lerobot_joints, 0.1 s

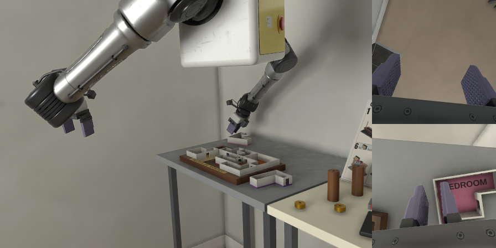R joints -22 65 -10 57 -57 19 -50, 294 -767 72, 57 -16 -81, -27 -96 0, 22. L joints 54 11 -61 77 56 -91 134, 561 0 233, 0 -16 -99, -98 18 -3, 94. Torso joints 686. Base. Camera -282 861 462, 45 -87 -20, -89 -44 -6
{"right_j1.pos": -21.6, "right_j2.pos": 65.4, "right_j3.pos": -10.4, "right_j4.pos": 56.7, "right_j5.pos": -57.2, "right_j6.pos": 18.9, "right_j7.pos": -49.8, "right_grip.pos": 23, "left_j1.pos": 53.8, "left_j2.pos": 10.6, "left_j3.pos": -61.5, "left_j4.pos": 76.6, "left_j5.pos": 55.8, "left_j6.pos": -91.0, "left_j7.pos": 133.6, "left_grip.pos": 100, "t1.pos": 685.7, "forward.pos": 0.0, "left.pos": 0.0, "turn_left.pos": 0.0}

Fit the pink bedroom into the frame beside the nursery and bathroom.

{"right_j1.pos": -20.7, "right_j2.pos": 64.8, "right_j3.pos": -10.9, "right_j4.pos": 56.2, "right_j5.pos": -57.6, "right_j6.pos": 19.0, "right_j7.pos": -50.0, "right_grip.pos": 23, "left_j1.pos": 53.8, "left_j2.pos": 10.6, "left_j3.pos": -61.4, "left_j4.pos": 76.7, "left_j5.pos": 55.8, "left_j6.pos": -91.0, "left_j7.pos": 133.6, "left_grip.pos": 100, "t1.pos": 685.7, "forward.pos": 0.0, "left.pos": -0.2, "turn_left.pos": 0.0}
